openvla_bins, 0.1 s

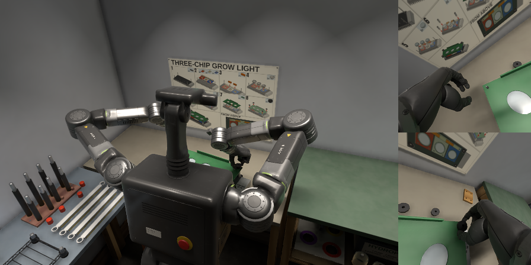R 177 146 1223, 7 84 54, 85 -33 40, 13, tips 15 26 125, 15 64 126, 7 44 65, -10 41 58, -21 40 53. L -112 30 1341, 7 84 54, -41 52 -75, 18, tips 15 -30 125, 24 -63 126, 6 -63 125, -10 -40 66, -21 -39 60. Base. Camera 896, -7 -84 -54

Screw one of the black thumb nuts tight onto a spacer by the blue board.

128 128 128 129 135 132 0 130 138 123 130 119 123 128 128 129 128 128 128 128 128 128 128 128 128 128 128 128 48 128 128 128 128 128 128 128 128 128 128 128 128 128 128 128 128 128 128
